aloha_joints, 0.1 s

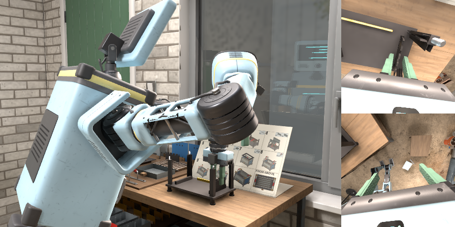R joints 147 75 -94 128 -64 108 -124, 330 -340 305, 1 0 -100, 0 -100 0, 110. L joints 110 3 -98 77 89 -82 -86, 500 -40 72, 1 1 -100, 34 -94 -1, 26. Torso joints 446. Base. Camera -263 -1110 482, 46 88 -11, 89 -46 0
[1.914, 0.059, -1.707, 1.345, 1.551, -1.433, -1.505, 0.23, 2.572, 1.309, -1.642, 2.226, -1.118, 1.877, -2.160, 1.00, 0.446, 0.000, 0.000, 0.000]

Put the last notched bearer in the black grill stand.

[1.965, 0.065, -1.674, 1.357, 1.591, -1.479, -1.504, 0.23, 2.573, 1.309, -1.642, 2.227, -1.117, 1.878, -2.159, 1.00, 0.446, 0.000, 0.000, 0.000]
